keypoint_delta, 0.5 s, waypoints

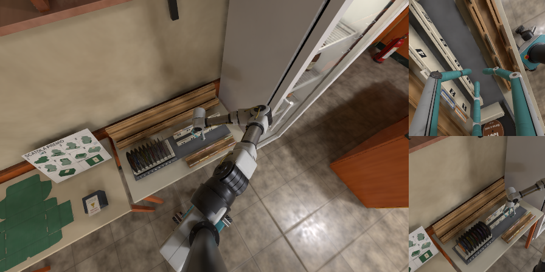R -35 1142 540, 0 100 -3, -50 -2 -87, 32, tips 0 -22 200, 20 11 200, -19 11 199. Base. Head -49 64. Camera 1269, 0 90 43, 100 0 0

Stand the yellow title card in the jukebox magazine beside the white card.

R527541365498498501501500510t500500500i500499500m500500500 B500500500 E501500
